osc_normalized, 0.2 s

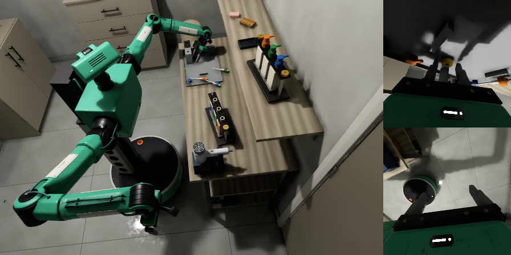R 403 -564 331, 0 0 -100, 0 -100 0, 110. L 387 657 29, -42 -33 -85, 62 -78 0, 44. Base. Camera 650 -773 1250, -15 55 -82, 99 11 -10

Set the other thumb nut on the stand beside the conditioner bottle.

[0.000, 0.000, 0.000, 0.000, 0.000, 0.000, -1.00, -0.017, -0.011, -0.030, 0.000, 0.000, 0.000, 0.19, 0.000, 0.000, 0.000]
